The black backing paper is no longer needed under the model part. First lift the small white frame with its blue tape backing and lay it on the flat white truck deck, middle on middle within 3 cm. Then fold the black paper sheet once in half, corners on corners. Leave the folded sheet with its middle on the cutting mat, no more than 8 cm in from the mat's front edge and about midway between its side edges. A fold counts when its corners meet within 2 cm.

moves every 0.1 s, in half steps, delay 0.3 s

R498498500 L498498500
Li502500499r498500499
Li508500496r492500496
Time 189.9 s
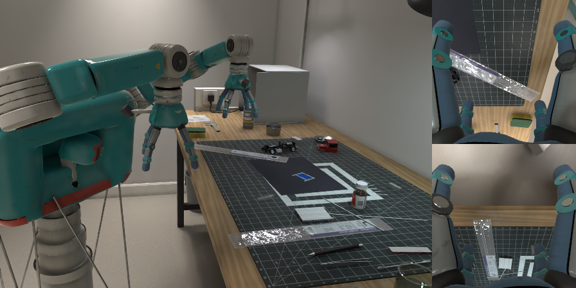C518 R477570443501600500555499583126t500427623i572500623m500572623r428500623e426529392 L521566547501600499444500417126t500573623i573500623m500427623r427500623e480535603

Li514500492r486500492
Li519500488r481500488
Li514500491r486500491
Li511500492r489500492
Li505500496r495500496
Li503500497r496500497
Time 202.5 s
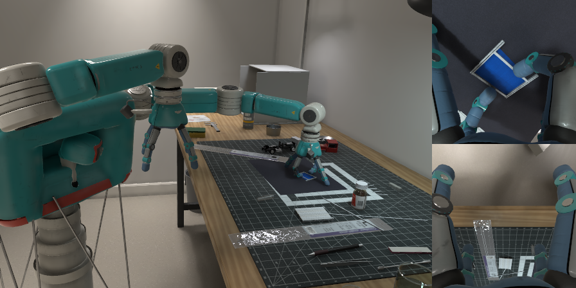C518 R476570442501600500555499583126t500427623i572500623m500572623r428500623e426529392 L581617531500600500417500444032t500522611i591500613m500478611r412500614e515560561

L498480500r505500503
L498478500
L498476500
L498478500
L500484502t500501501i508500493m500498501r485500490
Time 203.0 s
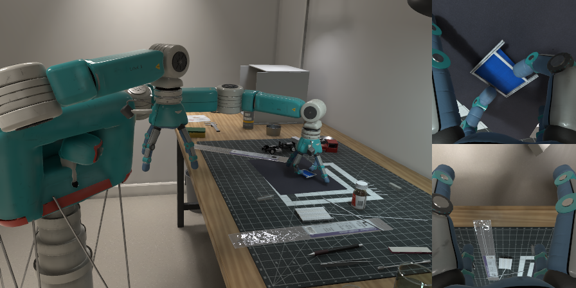C518 R477570443501600500555499583126t500427623i572500623m500572623r428500623e426529392 L581613531500600500417500444031t500522611i587500616m500478611r419500619e515559561

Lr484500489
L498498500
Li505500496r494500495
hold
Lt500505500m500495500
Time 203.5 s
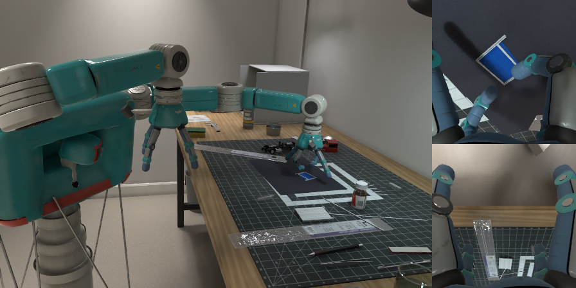C518 R477570443501600500555499583126t500427623i572500623m500572623r428500623e426529392 L581610531500600500417500444027t500520611i593500611m500480611r408500612e515557561

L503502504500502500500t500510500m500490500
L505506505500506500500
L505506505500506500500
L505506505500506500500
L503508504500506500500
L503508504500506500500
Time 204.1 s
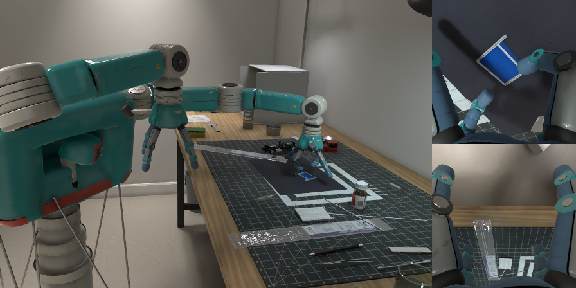C518 R477570443501600500555499583126t500427623i572500623m500572623r428500623e426529392 L581611531500600500416500446044t500529611i597500608m500472611r404500609e515558560

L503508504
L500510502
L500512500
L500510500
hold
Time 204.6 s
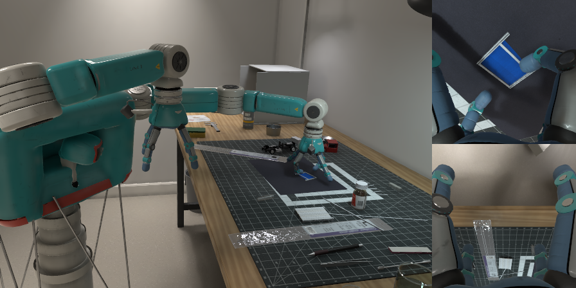C518 R477570443501600500555499583126t500427623i572500623m500572623r428500623e426529392 L583614532500600500414500450048t500531611i597500608m500469611r404500609e515559559

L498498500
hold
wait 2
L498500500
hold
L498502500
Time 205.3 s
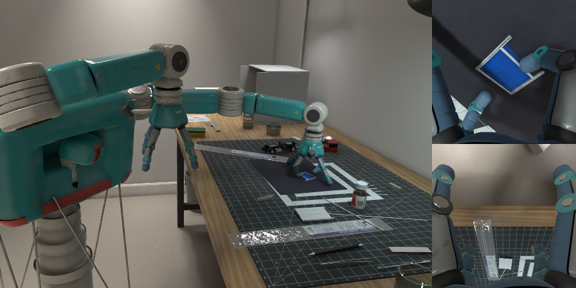C518 R477570443501600500555499583126t500427623i572500623m500572623r428500623e426529392 L583617532500600500414500450048t500531611i597500608m500469611r404500609e515560558

L498502500
L498496500
hold
hold
hold
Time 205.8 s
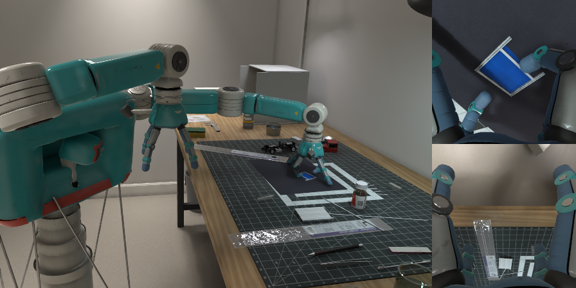C518 R476570443501600500555499583126t500427623i572500623m500572623r428500623e426529392 L583617532500600500414500450048t500531611i597500608m500469611r404500609e515561558

hold
hold
hold
L498494500
L495492497
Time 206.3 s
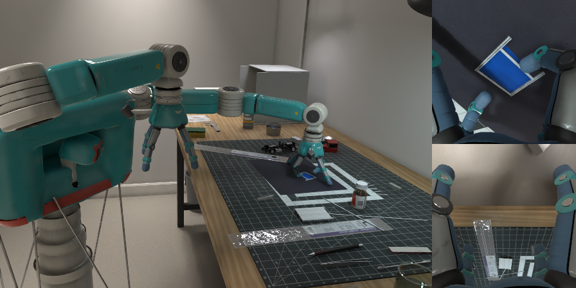C518 R477570443501600500555499583126t500427623i572500623m500572623r428500623e426529392 L583617532500600500414500450048t500531611i597500608m500469611r404500609e515561558

L495494497
L495500497
hold
hold
hold
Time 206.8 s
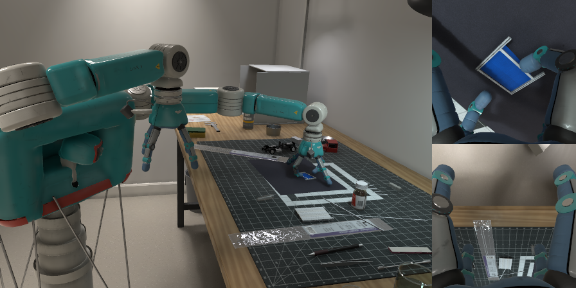C518 R477570443501600500555499583126t500427623i572500623m500572623r428500623e426529392 L582617532500600500414500450048t500531611i597500608m500469611r404500609e515560559

hold
L498500502
hold
L498500500
hold
Lm500500501
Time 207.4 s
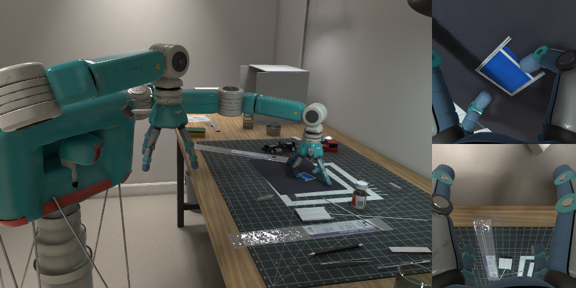C518 R477570442501600500555499583126t500427623i572500623m500572623r428500623e426529392 L582617532500600500414500450048t500531611i597500608m500469611r404500609e515561559

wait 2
Lt500492500m500508500
Lt500499501m500502500
Lt500498499i498500502m500505498r502500502
Lt500497499i495500505m500507498r505500504
Lt500496499i493500505r506500505
Li494500505r506500504
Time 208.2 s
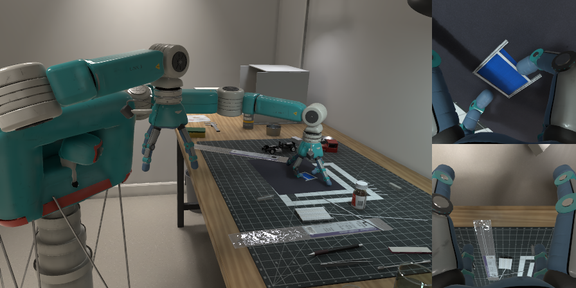C518 R476570443501600500555499583126t500427623i572500623m500572623r428500623e426529392 L582617532500600500414500450041t500527611i597500608m500473611r404500609e515561559

Lt500498500m500503500r505500504
Lt500498500i495500504m500503500r505500504
L500500502t500497499r505500504
Li494500504m500504499
Lt500496499r505500504
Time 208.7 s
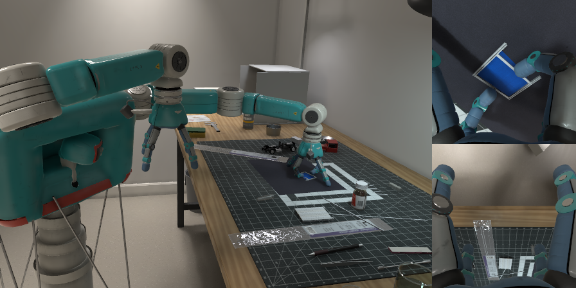C518 R476570443501600500555499583126t500427623i572500623m500572623r428500623e426529392 L582617531500600500414500450032t500524610i594500610m500478609r408500612e515561559

hold
Lm500505498
Li495500504
hold
hold
L498496500
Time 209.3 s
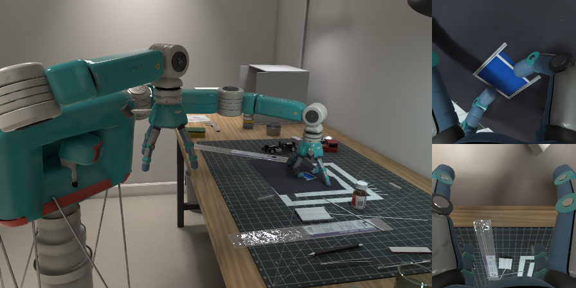C518 R476570442501600500555499583126t500427623i572500623m500572623r428500623e426529392 L582617532500600500414500450032t500523611i592500612m500478610r409500613e515561559

L498492500
L498490502
L498488502t500496498i494500504
L498482500
L500478500i494500504
L500476500i494500503
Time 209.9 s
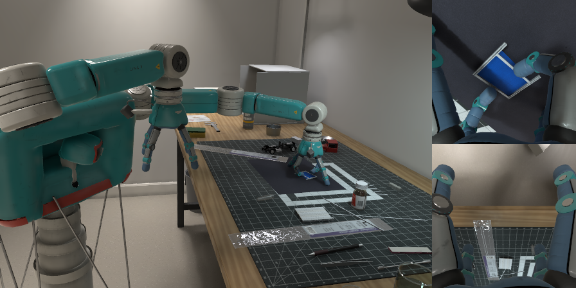C518 R477570442501600500555499583126t500427623i572500623m500572623r428500623e426529392 L582616532500600500414500450032t500523611i589500615m500478610r412500616e515560559

L498478500
L498478500
L498480500i498500501
L500486500
hold
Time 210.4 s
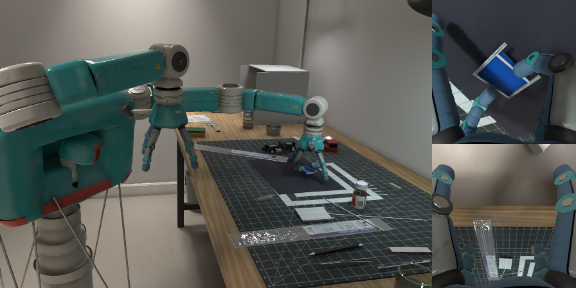C518 R477570443501600500555499583126t500427623i572500623m500572623r428500623e426529392 L582611532500600500414500450032t500523611i580500619m500478611r413500616e515558559

hold
hold
L490494484500508498500
L482488463499516496500
L476484444501524496500
L471482430501528496500
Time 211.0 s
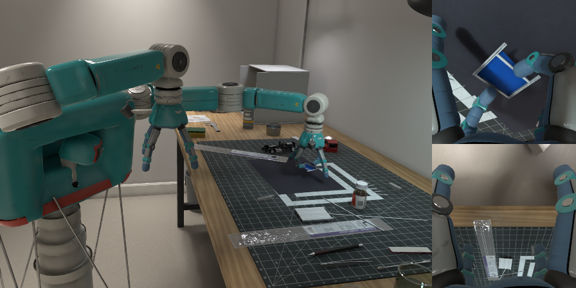C518 R477570443501600500555499583126t500427623i572500623m500572623r428500623e426529392 L582609532500600500414500450032t500523611i579500620m500478611r413500616e515557559

L467480423501532496500
L469478421501534494500
L471482420501532494500
L475486419499532496500
L484490415499528496500
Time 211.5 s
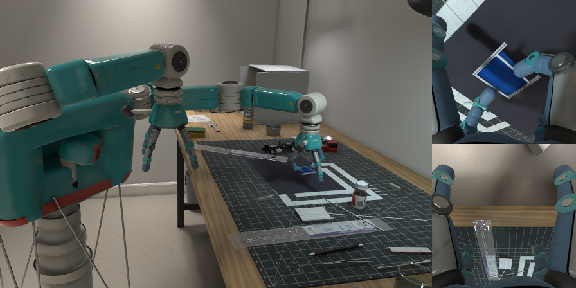C518 R477570443501600500555499583126t500427623i572500623m500572623r428500623e426529392 L576606515504600500404504471032t500523611i579500620m500478611r413500616e515555558

L492496414501522496500
L498500411501518496500
L500500412499518496500
L500500412499520496500
L500502414501520496500
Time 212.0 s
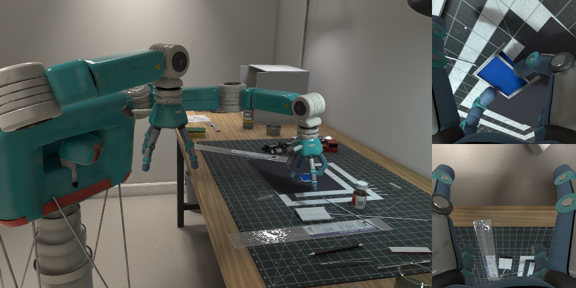C518 R477570443501600500555499583126t500427623i572500623m500572623r428500623e426529392 L571603492509600499400509498032t500523611i579500620m500478611r413500616e517555545

L500512424501518496500
L499522439500514498500
L499528467
L498528490500502498500
L500518502
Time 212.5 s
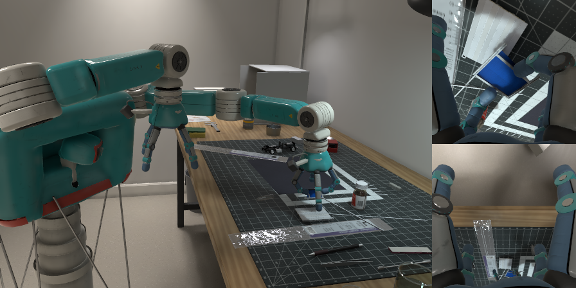C518 R476570442501600500555499583126t500427623i572500623m500572623r428500623e426529392 L571605468511599498402512516032t500523611i579500620m500478611r413500616e514556520

hold
hold
hold
hold
hold
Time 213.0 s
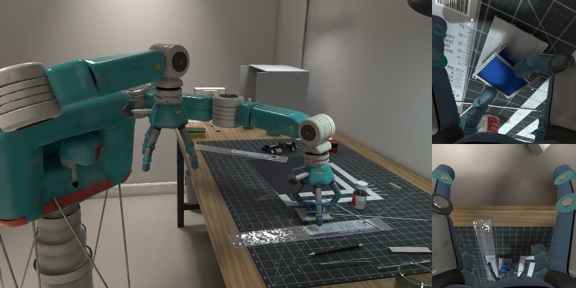C518 R477570443501600500555499583126t500427623i572500623m500572623r428500623e426529392 L572611464512599498403512519032t500523611i579500620m500478611r413500616e512559514

hold
L498498500
L498500500
L498502500
L498502502
L498502502
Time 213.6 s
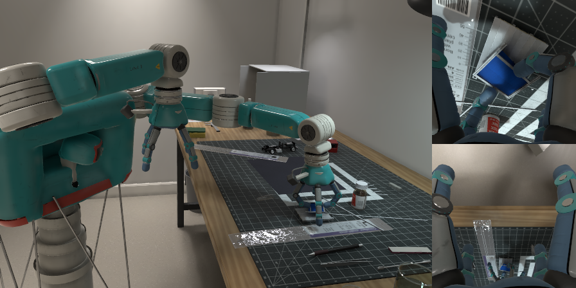C518 R477570443501600500555499583126t500427623i572500623m500572623r428500623e426529392 L572611464512599498403512519032t500523611i579500620m500478611r413500616e512559514

L500502502
L500502500
L498502500
hold
L498500500
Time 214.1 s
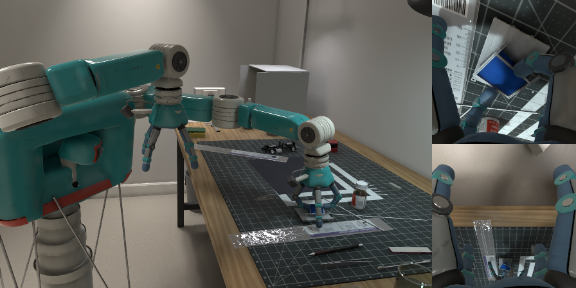C518 R477570443501600500555499583126t500427623i572500623m500572623r428500623e426529392 L572613464512599498403512519032t500523611i579500620m500478611r413500616e512560514

L498502500
L498502500
L498502502
L498502500
L498496500
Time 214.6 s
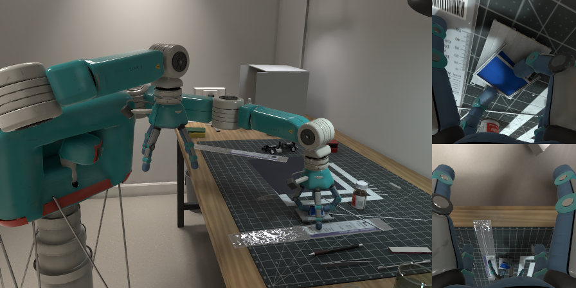C518 R477570442501600500555499583126t500427623i572500623m500572623r428500623e426529392 L572614464512599498403512519032t500523611i579500620m500478611r413500616e512560514

hold
hold
hold
hold
hold
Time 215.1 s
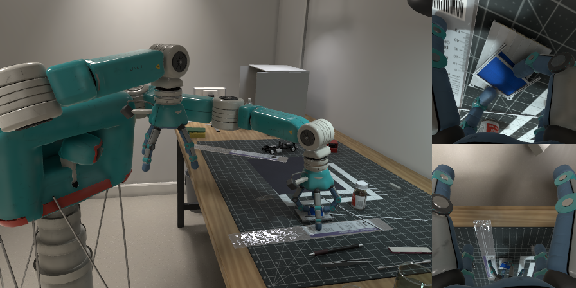C518 R477570442501600500555499583126t500427623i572500623m500572623r428500623e426529392 L572614464512599498403512519032t500522611i579500620m500478611r413500616e512560514

Lt500497499m500505498
Lt500499500m500502500
Lt500501500m500499500
Lt500502500m500497500
Lt500504500m500496500
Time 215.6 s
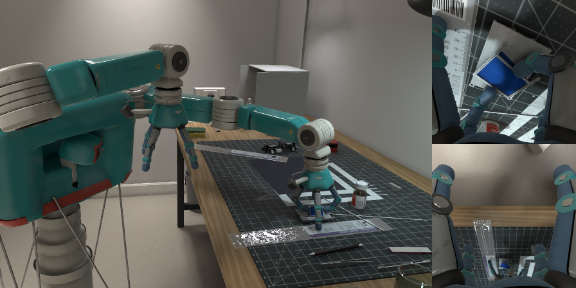C518 R477570443501600500555499583126t500427623i572500623m500572623r428500623e426529392 L572614464512599498403512519032t500522611i579500620m500478611r413500616e512560514

Lt500506500i507500496m500493500r496500497
Lt500505500i512500493r495500496
Li513500491
Li510500493r496500497
Li507500495
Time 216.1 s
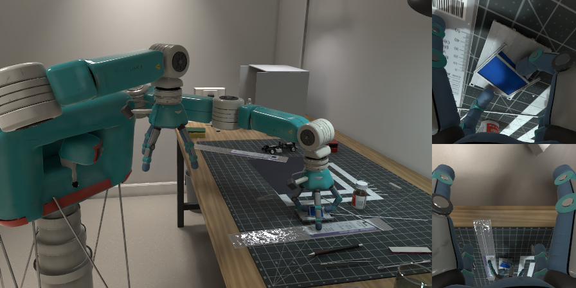C518 R477570443501600500555499583126t500427623i572500623m500572623r428500623e426529392 L572614464512599498403512519041t500527611i582500619m500473611r411500615e512560514

L498492502
L498474502i502500498r497500497
L500454500r497500497
L500448500r497500497
L498454500i501500499
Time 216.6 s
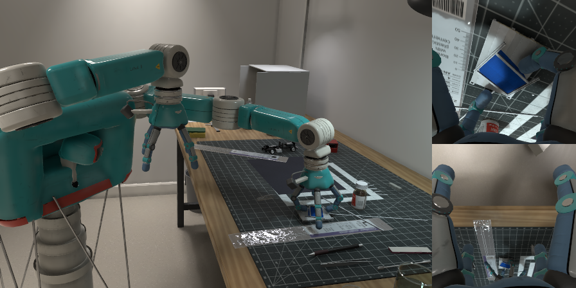C518 R477570442501600500555499583126t500427623i572500623m500572623r428500623e426529392 L572613464512599498403512519046t500529611i595500609m500470611r407500612e512560514

L498474502r495500495
hold
Lr497500497
L498496500r497500497
hold
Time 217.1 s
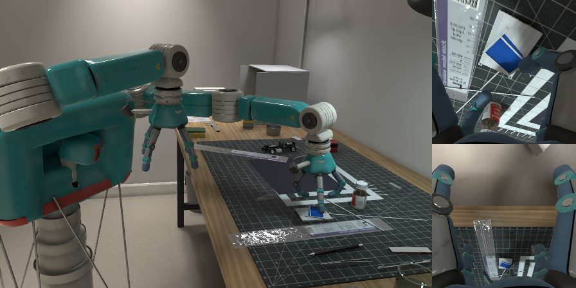C518 R477570442501600500555499583126t500427623i572500623m500572623r428500623e426529392 L572604464512599498403512519046t500529611i596500608m500470611r407500611e511555514

Lt500505505m500495505
Lt500516511m500482512
Lt500531512m500467512
Lt500533507m500464506
Lt500527501m500474500
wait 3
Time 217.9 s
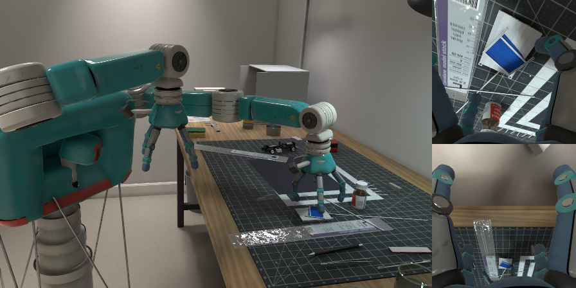C518 R477570443501600500555499583126t500427623i572500623m500572623r428500623e426529392 L572604464512599498403512519105t500558624i596500608m500440625r408500612e511555514

R488496482 L499484506500496500500t500496500m500505500
R477496460 L499472513500492500500t500486500m500513500
R467496440 L495476526498482500500m500512500
R458498427 L494492538498472500500t500490500m500511500
R454496418 L496500548498466502500t500494500m500511500
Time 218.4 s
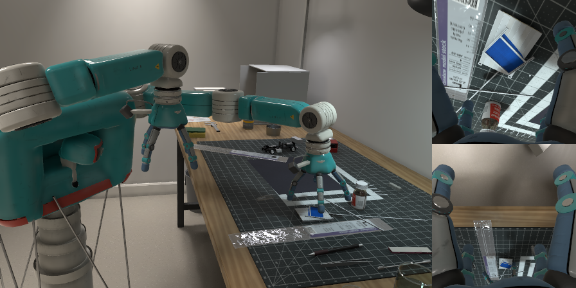C518 R476570441501600500555500583126t500427623i572500623m500572623r428500623e425529390 L572603464512599498402512518126t500571623i596500608m500429623r408500612e512554514

R451496412e437502435 L495500546498464502500t500496500m500512500
R450496410 L494498548498464502500t500496500m500512500
R451496412 L494500550498464502500t500494500m500512500
R456496419 L496500548498464500500t500493500m500512500
R460496429 L494500548498464500500t500492500m500505500
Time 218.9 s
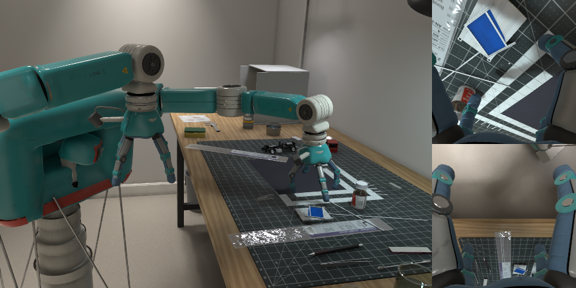C518 R465569420501600500555499583126t500427623i572500623m500572623r428500623e411530373 L571601474511599500401511492094t500555623i596500608m500448623r408500612e515553527

R471496449 L494498548498464502500t500492500m500505500
R480496465 L496500548498464502500t500492500
R490496482 L496502548498464502500t500498500m500502500
L496500548496466503500t500497499i498500502m500508498r497500497
L496498548496466501500t500497500i501500500m500501500r496500496
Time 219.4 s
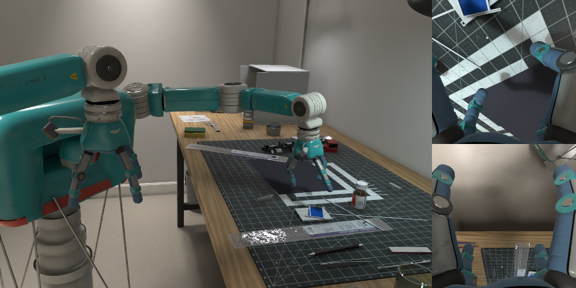C518 R454569399501600500555499583126t500427623i572500623m500572623r428500623e395533361 L569601487510600502409509459072t500545623i596500608m500460623r408500612e517554541

L496498548498464500500t500497500i500500501m500503500r496500497
L493500546498464502500t500493499i497500502m500507499r498500498
L493500546498464502500t500498500i500500499m500498500r497500497
R498498502 L496500548498464502500t500499500i501500499r498500498
L496500548498466502500
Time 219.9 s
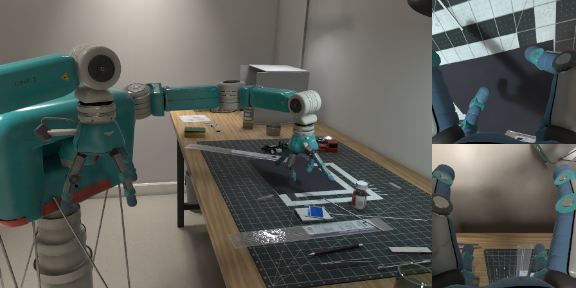C518 R453569397501600500555499583126t500427623i572500623m500572623r428500623e393533360 L569602501507600502429507430061t500539623i596500608m500465623r407500612e516554553

L496498548498466502500
L496500548498464500500
L496500548498464500500
L494500548498464502500
L494498548498464502500
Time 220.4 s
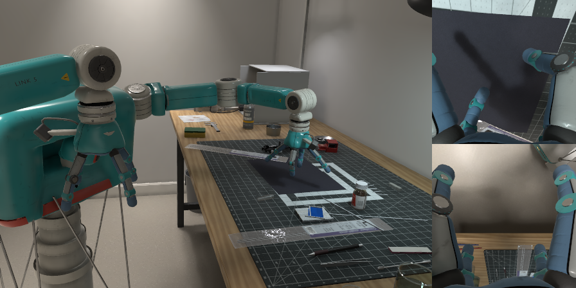C518 R453569397501600500555500583126t500427623i572500623m500572623r428500623e393533360 L567603514504600502456504410060t500537623i596500608m500464623r404500609e514553563

L496500548498466502500
L496500548498466502500
L496500548498464500500
L495500546498464500500
L495504542498466502500
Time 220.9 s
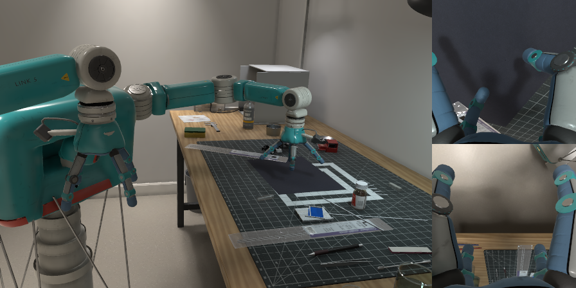C518 R453569397501600500555500583126t500427623i572500623m500572623r428500623e393533360 L566603527502600501489502401060t500537623i596500609m500463623r404500609e510552573

L495522536500474502500
L496538528500484500500
L497542515500492500500
L499536504
L500520500
